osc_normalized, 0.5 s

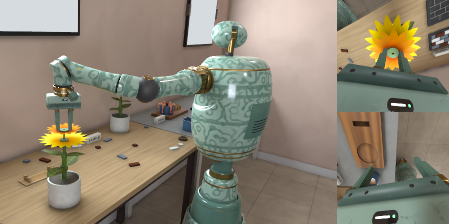R 405 -536 986, 0 0 -100, -87 -49 0, 110. L 202 764 1105, -1 0 -100, 35 94 -1, 30. Base. Camera -810 1314 1508, 65 -71 -28, -71 -70 9

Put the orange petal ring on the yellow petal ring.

[0.000, 0.000, 0.000, 0.000, 0.000, 0.000, -1.00, -0.002, 0.001, -0.065, 0.003, -0.013, 0.000, 0.49, 0.000, 0.000, 0.000]
